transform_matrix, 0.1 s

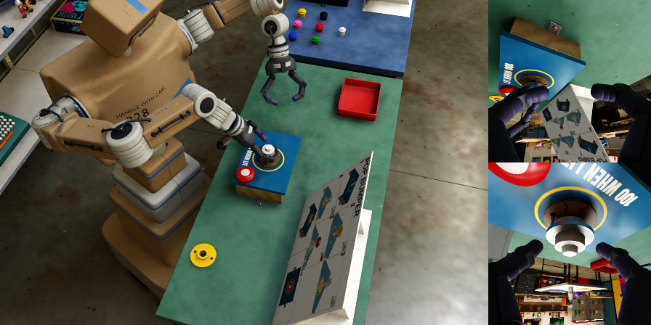R 462 118 113, 34 47 -81, -81 59 0, 63, tips 0 -40 146, 0 40 146. L 414 268 151, 43 -30 -85, 58 82 0, 44, tips 0 31 130, 0 -30 131. Base. Camera 1039 -577 1215, -43 44 -79, 75 65 -4
right matrix: -0.481 -0.806 0.344 0.462 -0.655 0.591 0.471 0.118 -0.583 0.002 -0.813 0.113; gripper: 0.063; thumb: 0.000 -0.040 0.146; index: 0.000 0.040 0.146
left matrix: -0.696 0.576 0.429 0.414 0.489 0.818 -0.304 0.268 -0.525 -0.002 -0.851 0.151; gripper: 0.044; thumb: 0.000 0.031 0.130; index: 0.000 -0.030 0.131
base: 0.000 0.000 0.000

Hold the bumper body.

right matrix: -0.481 -0.806 0.344 0.462 -0.655 0.591 0.471 0.118 -0.583 0.001 -0.813 0.113; gripper: 0.053; thumb: 0.000 -0.035 0.146; index: 0.000 0.035 0.146
left matrix: -0.696 0.576 0.429 0.414 0.489 0.818 -0.304 0.268 -0.525 -0.001 -0.851 0.151
